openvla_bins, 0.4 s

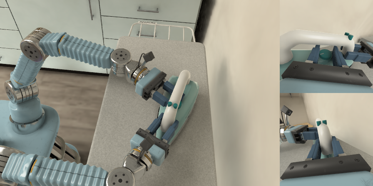R 82 84 718, 57 -63 52, 82 42 -39, 35. L 109 24 757, 77 56 -31, -64 60 -49, 40. Camera 1574, 2 -63 -78

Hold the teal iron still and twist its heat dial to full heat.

128 127 128 128 128 128 84 128 128 129 128 132 134 150
